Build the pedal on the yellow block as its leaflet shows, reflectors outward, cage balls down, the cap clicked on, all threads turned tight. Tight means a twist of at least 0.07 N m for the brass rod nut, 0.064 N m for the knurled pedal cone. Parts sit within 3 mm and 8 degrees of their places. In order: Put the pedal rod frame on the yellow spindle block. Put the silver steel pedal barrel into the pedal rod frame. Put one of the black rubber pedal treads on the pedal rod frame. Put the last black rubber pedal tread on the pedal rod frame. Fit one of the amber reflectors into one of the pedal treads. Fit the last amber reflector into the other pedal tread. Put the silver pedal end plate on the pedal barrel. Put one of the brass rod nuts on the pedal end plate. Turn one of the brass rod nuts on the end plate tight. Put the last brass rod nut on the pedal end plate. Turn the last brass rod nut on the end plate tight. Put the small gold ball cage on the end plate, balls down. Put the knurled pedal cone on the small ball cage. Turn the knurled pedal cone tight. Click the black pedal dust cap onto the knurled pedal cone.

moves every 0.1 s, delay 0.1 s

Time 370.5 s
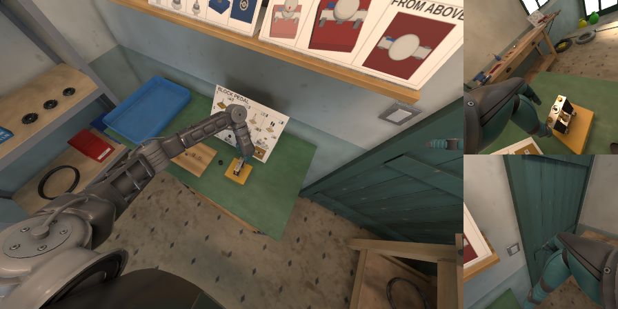C564 R605556285501582557600500499096t515488623i521606624m504606625r487607622e618546181 L514667333500600500451500587053t515498626i514405626m506457573r490460565e433615307 E531564

hold
hold
hold
hold
hold
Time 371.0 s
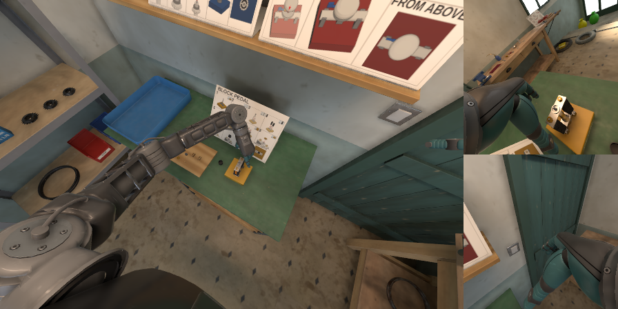C564 R605556285501582557600500499096t515488623i521606624m504606625r487607622e618546181 L514667333500600500451500587070t515512623i515396624m506457574r490460565e433615307 E531564

L498483500t500485501i500511501
L493469501500498500500t500483499i500512501
L475475506500493500500t500486497i500512499
L455491508500488500500t500490491i500511489e451497497
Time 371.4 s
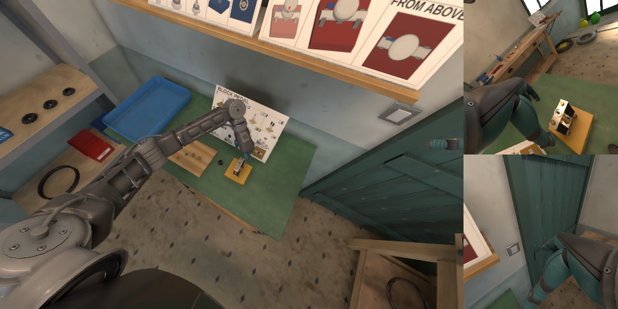C564 R605556285501582557600500499096t515488623i521606624m504606625r487607622e618546181 L512659334501600500449500586050t516497623i515408626m506457574r490460565e431614308 E531564

L444507508500485500500t500489484i501513482
L443517509499485500500t500490486i501510485
L445523509499485500500t500489491i501509492
L445524509500485500500t500496499i500499500
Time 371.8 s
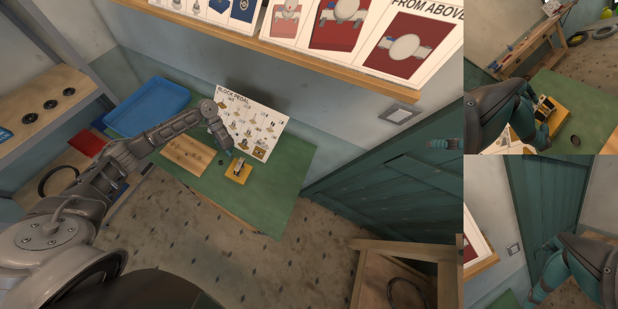C564 R605555285500582557600500499096t515488623i521606624m504606625r487607622e618546181 L485664338500600500430500571027t516482607i516424608m506457574r490460565e403613302 E531564

L444523509500485500500t500496499i500504499m500500499r500500499
L444522510500485500500t501497500i501505500m500499500r500500501
L444523510500485500500m500499500
L444523510500485500500m500500501
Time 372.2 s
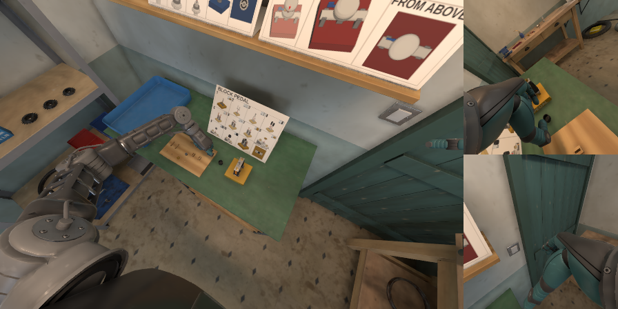C564 R605555285500582557600500499096t515488623i521606624m504606625r487607622e618546181 L461674343500600500415500553020t517478607i517430608m506456574r490460566e385608293 E531564

L444523509500485500500t500499500
L444523509500484500500
L444523509500485500500t500498499i500504499m500500499r500500499e480486487
L447523509500486500500t500499500i500501500
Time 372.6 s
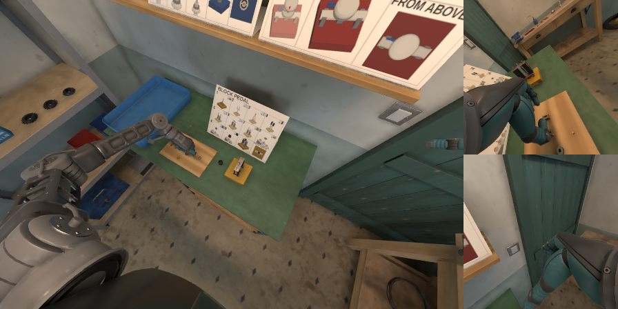C564 R605555285500582557600500499096t515488623i521606624m504606625r487607622e618546181 L439683346501600500406501534018t517477607i517430608m506456575r490460566e376604288 E531564

L458524508500488501500t500498499i500503499
L471527505500492501500t500500501i500498500
L484528503501496500500t501500500m500500501r500500501
L493525502t500501500
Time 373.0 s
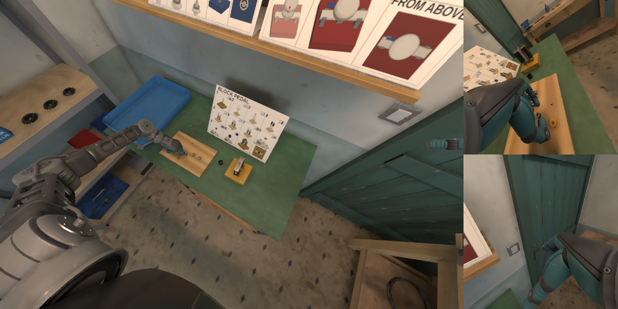C564 R605556285500582557600500499096t515488623i521606624m504606625r487607622e618546181 L422696349501600500402501519016t517475607i517431607m506456574r490460566e374605284 E531564

L499515501
L501505500
hold
hold
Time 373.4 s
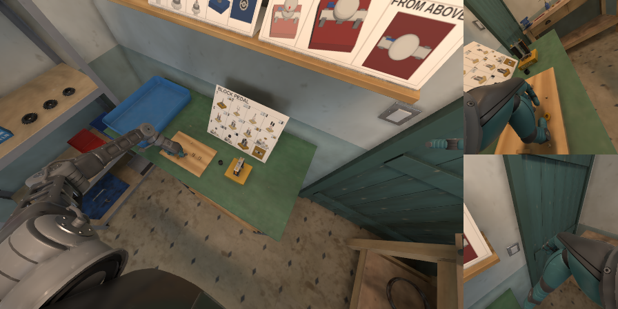C564 R605556285501582557600500499096t515488623i521606624m504606625r487607622e618546181 L422700349500600501402500519017t517475606i517431607m506456575r490460566e376608284 E531564

hold
L500507500500499500500
L500514501
L501516500
L501514500
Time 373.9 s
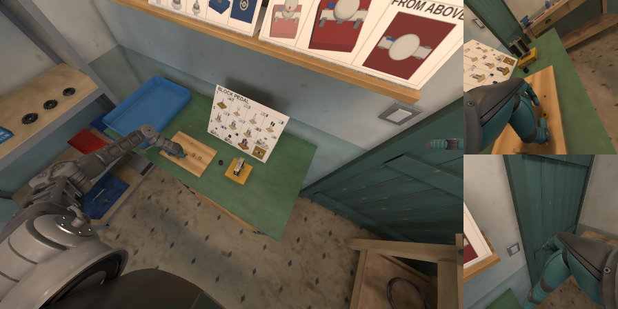C564 R605556285501582557600500499096t515488623i521606624m504606625r487607622e618546181 L422703350500600500402500518017t517475606i517431607m506456575r490460566e379611284 E531564

L500508500
hold
L500500500
hold
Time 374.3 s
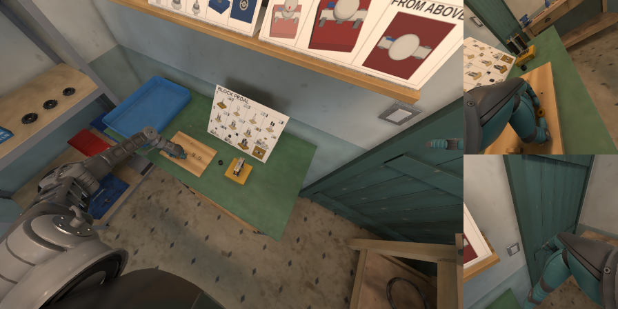C564 R605556285501582557600500499096t515488623i521606624m504606625r487607622e618546181 L422706349500600500402500518017t517475606i517431607m506456575r490460566e380612284 E531564

Lt500495500i500505500
hold
Lt501496500
Li501505500
Lt500499500
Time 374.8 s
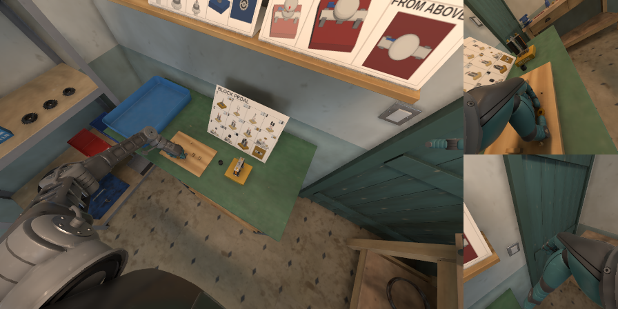C564 R605556285501582557600500499096t515488623i521606624m504606625r487607622e618546181 L422706349500600500402500518011t517471606i517435607m506456575r490460566e380612284 E531564

Lt500498500i501505500
Lt500497500i500505500
Lt500496500i500505500
Lt500501500i500501500
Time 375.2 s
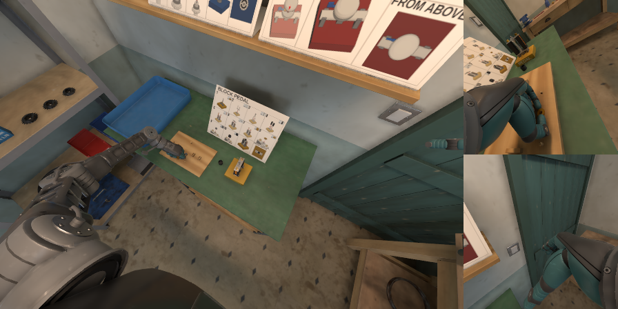C564 R605556285501582557600500499096t515488623i521606624m504606625r487607622e618546181 L422706349500600500402500518005t517469607i518441608m506456575r490460566e380612284 E531564

Lt500498498i500502498m500500498r500500498
Lt501497498i501503498m500500497r500500497
Lt501496498i501504498m500500497r500500497
Lt500497499m500500497r500500497
Lt500498499m500500497r500500497
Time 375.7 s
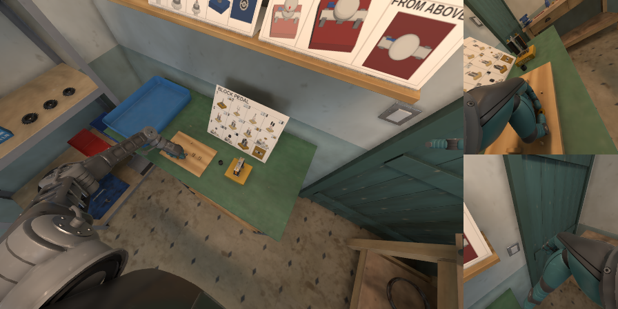C564 R605556285500582557600500499096t515488623i521606624m504606625r487607622e618546181 L422706350500600501402500518005t518468606i519441608m506456572r490460563e380612284 E531564

Li500503499m500500497r500500497
L501499500i501504499m500500497r500499498
L502486499t500497498i501505498m500500497r500499498
L506472499500501500500t500498498i501504498m500500497
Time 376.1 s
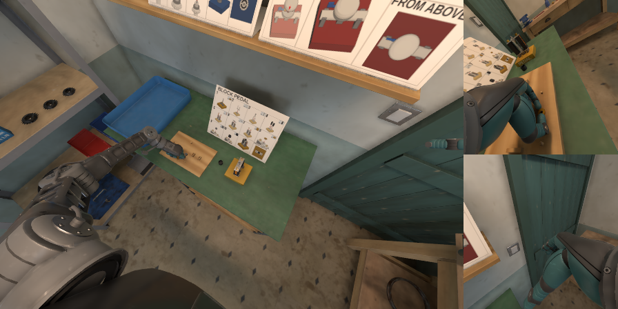C564 R605556285501582557600500499096t515488623i521606624m504606625r487607622e618546181 L422705349500600500402500518004t518468606i519441608m506456568r490459560e378611284 E531564

L521466496500504500500t499499499i500503498m500500499r500499499e487480503
L539469492500507500500m500500501r500499500e494486507
L549475488499510500500r500500501e503495508
L552478487499511500500
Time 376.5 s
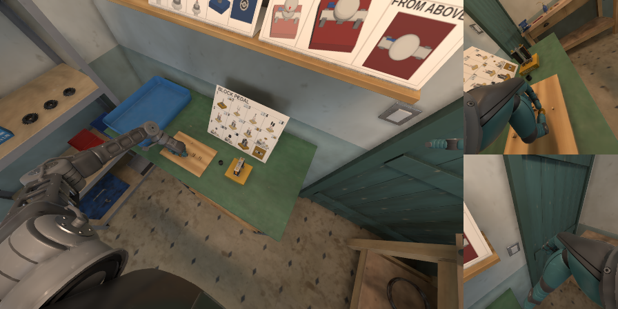C564 R605556285501582557600500499096t515488623i521606624m504606625r487607622e618546181 L434692347500600501403500526004t517468606i518441608m506456567r490458559e376605286 E531564

L553479488500511500500
L553480488500510499500
L553481487499510499500
L553481487499511500500
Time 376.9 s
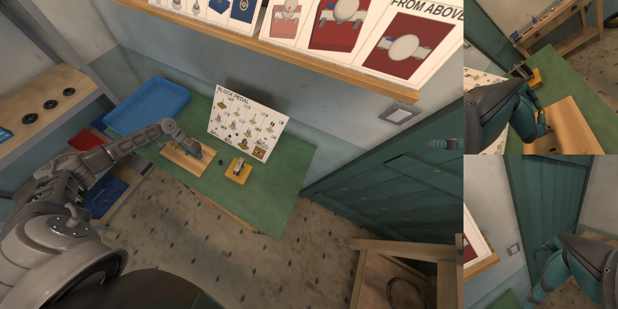C564 R605556285501582557600500499096t515488623i521606624m504606625r487607622e618546181 L457683341500600500409500541004t517468606i518441608m506456567r490459560e383609290 E531564

L554480488500511500500
L554480488500511500500
L553480488500511499500
L553480488500510499500
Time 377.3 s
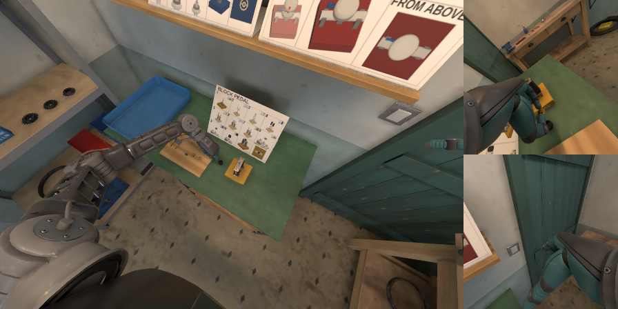C564 R605556285501582557600500499096t515488623i521606624m504606625r487607622e618546181 L481675336500600500417500556004t517468606i518441608m506456567r490459560e397615297 E531564

L553480488500510500500
L552482488500510500500
L546490490500509500500
L536501491500508500500
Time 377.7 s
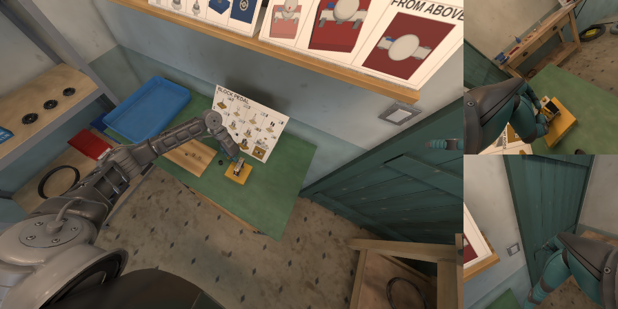C564 R605556285501582557600500499096t515488623i521606624m504606625r487607622e618546181 L503667331500600500426500568004t517468607i518441608m506456567r490459560e415618302 E531564

L521513494
L508520498
L501515500500500500500
L500505500
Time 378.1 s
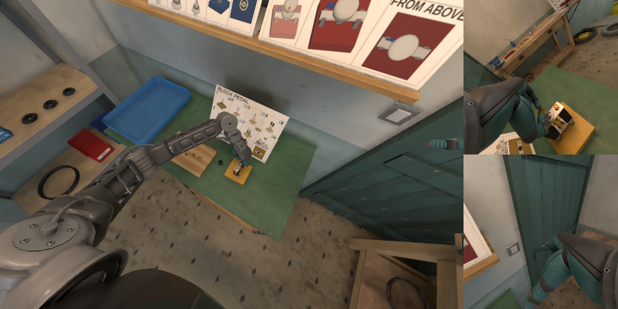C564 R605556285501582557600500499096t515488623i521606624m504606625r487607622e618546181 L511672329500600500430500572004t517468607i518441608m506456567r490459560e422620302 E531564

hold
hold
hold
L500502500499501500500
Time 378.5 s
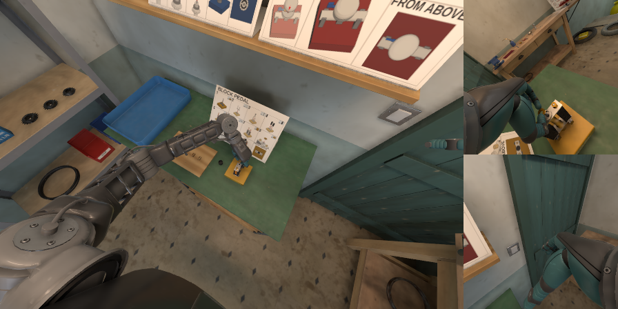C564 R605556285501582557600500499096t515488623i521606624m504606625r487607622e618546181 L511673329500600500430500572004t517468607i518441608m506456567r490459560e422620302 E531564

L500504499
L500505498498501501500
L499505499
L500505500500500500500
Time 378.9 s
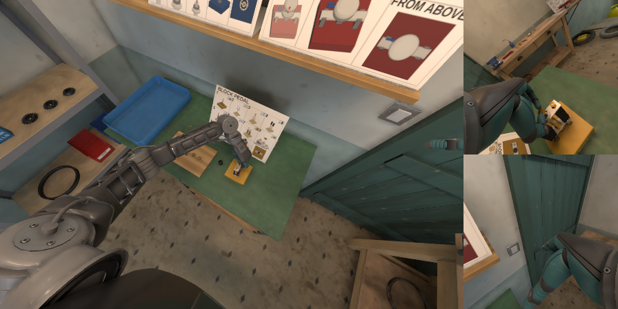C564 R605556285501582557600500499096t515488623i521606624m504606625r487607622e618546181 L511675328499600497431501573004t517468607i518441608m506456567r490459560e423620302 E531564

L500505500
L500505500
L500505501
L500505500
